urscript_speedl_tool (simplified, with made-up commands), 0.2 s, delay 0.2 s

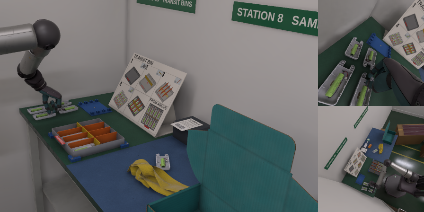R -472 627 1455, -6 100 -4, 84 8 54, 0, tips 15 36 125, 16 58 125, 6 43 74, -10 40 66, -21 39 59. Base. Camera 651, 2 37 93, 100 -5 0

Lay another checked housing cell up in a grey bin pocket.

speedl(in_tool([-0.001, 0.000, 0.008, 0.00, 0.00, 0.00]), a=5)
rq_move(255)
set_thumb([0.000, 0.000, 0.000])
set_index([0.000, 0.000, 0.000])
set_middle([0.000, 0.000, 0.000])
set_ring([0.000, 0.000, 0.000])
set_little([0.000, 0.000, 0.000])
set_base([0.000, 0.000, 0.00])
